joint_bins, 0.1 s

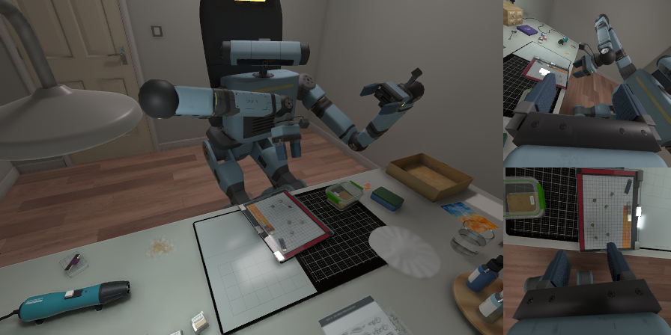R joints 117 40 -106 132 75 -86 -95, 477 -170 177, 52 -13 -84, 7 -98 19, 61. L joints 54 18 -14 102 -67 82 -11, 555 125 349, -19 -98 -7, -93 16 34, 94. Torso joints 98. Camera 986 -672 595, -69 46 -56, 55 84 2

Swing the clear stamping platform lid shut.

done
